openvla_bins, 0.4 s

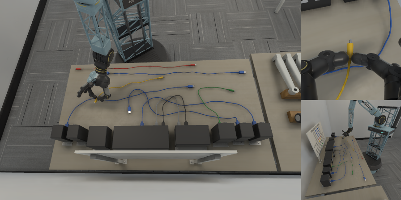R -314 -9 1004, -29 81 52, -92 -39 9, 4, tips 0 -16 159, 30 95 176, 0 11 161, -30 95 176. Base. Camera 976, -7 -38 -92

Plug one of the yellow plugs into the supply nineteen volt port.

141 198 111 125 114 91 0 128 128 128 128 128 128 128 128 128 128 128 128 128 128 128
